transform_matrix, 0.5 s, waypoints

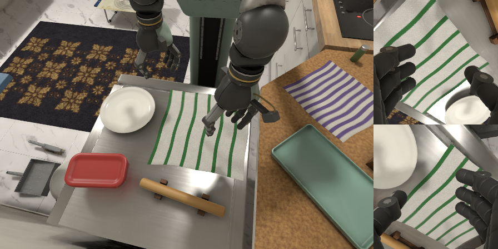R 420 -144 1020, 0 0 -100, -65 76 0, 58, tips 0 -44 145, 23 32 147, 0 32 147, -23 32 147. L 603 56 1039, 12 -8 -99, 62 -77 14, 59, tips 0 45 145, 23 -32 147, 0 -32 147, -23 -32 147. Camera 849 3 1465, -48 -8 -88, -12 99 -2
right matrix: -0.757 -0.654 0.003 0.420 -0.654 0.757 0.003 -0.144 -0.004 0.000 -1.000 1.020; gripper: 0.058; thumb: 0.000 -0.044 0.145; index: 0.023 0.032 0.147; middle: 0.000 0.032 0.147; ring: -0.023 0.032 0.147
left matrix: 0.775 0.619 0.124 0.603 0.630 -0.773 -0.075 0.056 0.050 0.136 -0.989 1.039; gripper: 0.059; thumb: 0.000 0.045 0.145; index: 0.023 -0.032 0.147; middle: 0.000 -0.032 0.147; ring: -0.023 -0.032 0.147

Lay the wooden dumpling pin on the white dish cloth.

right matrix: -0.543 -0.840 -0.001 0.410 -0.840 0.543 0.002 -0.124 -0.001 0.002 -1.000 0.999; gripper: 0.034; thumb: 0.000 -0.023 0.142; index: 0.023 0.021 0.145; middle: 0.000 0.021 0.145; ring: -0.023 0.021 0.145
left matrix: 0.576 0.794 0.195 0.660 0.816 -0.571 -0.085 0.021 0.044 0.208 -0.977 0.998; gripper: 0.035; thumb: 0.000 0.024 0.142; index: 0.023 -0.022 0.145; middle: 0.000 -0.022 0.145; ring: -0.023 -0.022 0.145
